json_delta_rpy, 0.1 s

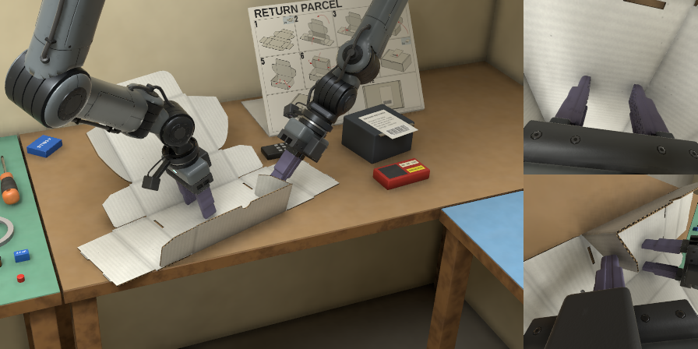R 141 -129 57, 9 65 -75, 2 75 66, 0. L 221 6 18, -1 -28 -96, 100 -5 0, 52. Base. Camera -847 821 917, 63 -58 -53, -67 -74 2

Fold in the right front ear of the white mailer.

{"right": {"position": {"x": -0.4, "y": 4.5, "z": -1.1}, "rotation": {"roll": 0.3, "pitch": 1.1, "yaw": 0.9}}, "left": {"grip": 0.56}}
